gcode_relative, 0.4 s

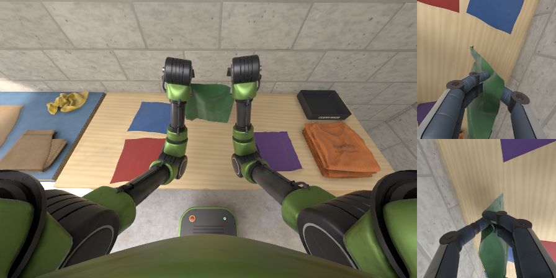R 639 -118 342, 34 0 -94, -93 13 -34, 0, tips 0 -4 141, 12 5 144, -12 5 144. L 642 96 335, 34 0 -94, 93 11 34, 0, tips 0 3 145, 12 -3 146, -12 -3 147. Base. Head 0 58. Camera 104 0 771, 53 0 -85, 0 -100 0

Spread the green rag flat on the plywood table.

G4 P0
